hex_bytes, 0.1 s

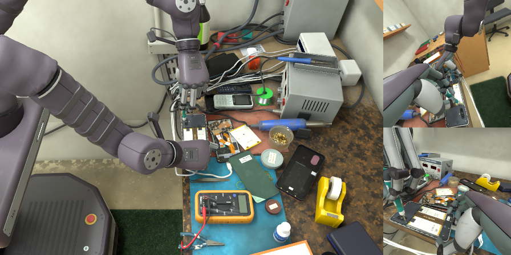R 13 752 523, 4 86 50, 100 -7 4, 40, tips 14 3 134, 15 81 134, 7 35 80, -9 32 70, -22 32 62. L -17 663 620, -8 99 -9, -27 7 96, 3, tips 15 -33 139, 24 -49 140, 7 -54 140, -9 -29 61, -22 -33 54. Camera 1549, 1 78 63, 100 -1 0

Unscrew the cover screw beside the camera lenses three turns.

800800800800800800A968008008008008008008008008008008008008008008008067FE80281A7E965EFFF800800800800800800800800800800800800800800800
